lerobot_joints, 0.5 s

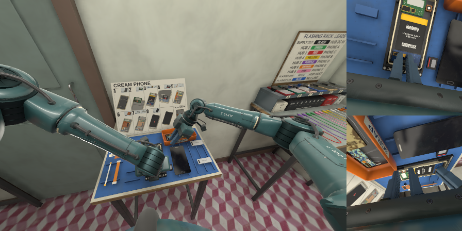R joints 73 39 -78 91 -81 67 -45, 496 -81 64, -1 52 -85, -100 -2 0, 19. L joints 108 6 -126 118 64 -64 123, 389 15 24, 43 2 -90, 3 -100 -1, 8. Torso joints 389. Base. Camera 116 -15 482, 80 -15 -58, -18 -98 0
{"right_j1.pos": 72.8, "right_j2.pos": 39.1, "right_j3.pos": -78.3, "right_j4.pos": 91.1, "right_j5.pos": -81.4, "right_j6.pos": 67.4, "right_j7.pos": -45.0, "right_grip.pos": 17, "left_j1.pos": 107.6, "left_j2.pos": 5.9, "left_j3.pos": -125.7, "left_j4.pos": 118.5, "left_j5.pos": 63.9, "left_j6.pos": -63.9, "left_j7.pos": 122.6, "left_grip.pos": 8, "t1.pos": 388.7, "forward.pos": 0.0, "left.pos": 0.0, "turn_left.pos": 0.0}

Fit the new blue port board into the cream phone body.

{"right_j1.pos": 72.9, "right_j2.pos": 39.1, "right_j3.pos": -78.3, "right_j4.pos": 91.0, "right_j5.pos": -81.4, "right_j6.pos": 67.4, "right_j7.pos": -45.0, "right_grip.pos": 17, "left_j1.pos": 107.5, "left_j2.pos": 6.1, "left_j3.pos": -125.7, "left_j4.pos": 119.3, "left_j5.pos": 63.2, "left_j6.pos": -64.1, "left_j7.pos": 123.3, "left_grip.pos": 7, "t1.pos": 388.6, "forward.pos": 0.0, "left.pos": -0.1, "turn_left.pos": 0.0}
